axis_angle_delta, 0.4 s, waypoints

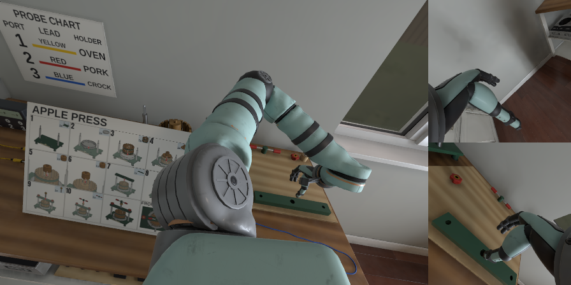R -228 -498 902, 1 0 -100, 0 -100 0, 52, tips 13 7 105, 17 72 105, 3 72 105. L 395 397 1073, 0 0 -100, -100 0 0, 81, tips 13 10 103, 18 -89 104, 3 -89 105. Base. Head -85 38. Camera 84 -86 1344, -3 -79 -62, -98 -9 16

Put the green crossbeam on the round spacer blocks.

right position: -1.7 0.6 -3.7; rotation: -0.33 0.85 -0.40 0.6; gripper: 5.2; thumb: 0.0 0.0 0.0; index: 0.0 0.0 0.0; middle: 0.0 0.0 0.0
left position: 0.0 0.0 0.0; rotation: 0.78 -0.61 0.17 0.1
base: 0.0 0.0 0.0
head: 0.1 0.0
